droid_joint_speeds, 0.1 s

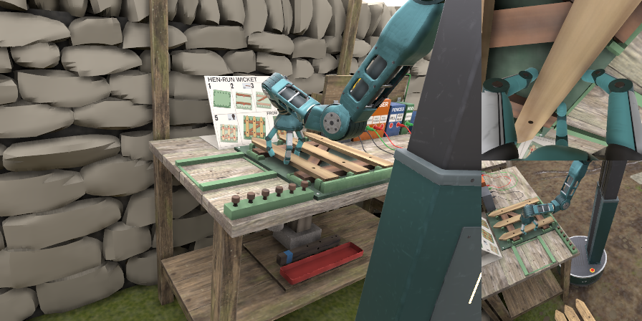R joints -30 22 87 -42 -108 -98, 470 148 37, 0 0 -100, -41 91 0, 77, tips 0 -52 153, 39 22 152, -39 22 152. Torso joints 701. Base. Camera -528 431 388, 93 -13 -35, -11 -99 6

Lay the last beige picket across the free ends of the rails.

[0.00, 0.00, 0.00, 0.00, 0.00, 0.00, 0.36, 0.000, -0.025, 0.000, 0.056, 0.033, 0.000, -0.046, 0.033, 0.000, 0.000, 0.000, 0.000, 0.00]
